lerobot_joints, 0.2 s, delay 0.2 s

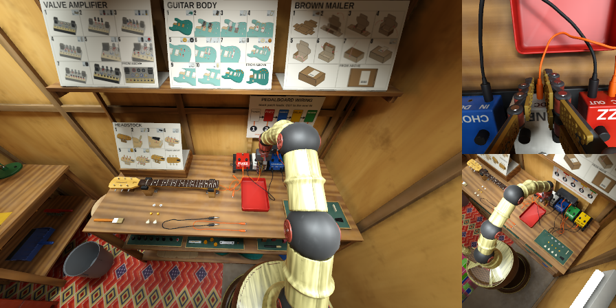R joints 7 37 18 79 0 44 1, 709 -87 71, 3 -1 -100, 14 99 -1, 15. Torso joints 246. Base. Camera 62 182 900, 70 -8 -71, -11 -99 0
{"j1.pos": 7.3, "j2.pos": 37.2, "j3.pos": 17.6, "j4.pos": 79.1, "j5.pos": -0.4, "j6.pos": 43.7, "j7.pos": 1.0, "grip.pos": 12, "t1.pos": 246.4, "forward.pos": 0.0, "left.pos": 0.0, "turn_left.pos": 0.0}

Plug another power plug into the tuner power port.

{"j1.pos": 7.2, "j2.pos": 38.3, "j3.pos": 16.9, "j4.pos": 77.9, "j5.pos": -0.4, "j6.pos": 46.3, "j7.pos": 1.0, "grip.pos": 12, "t1.pos": 246.4, "forward.pos": -0.1, "left.pos": 0.0, "turn_left.pos": 0.0}
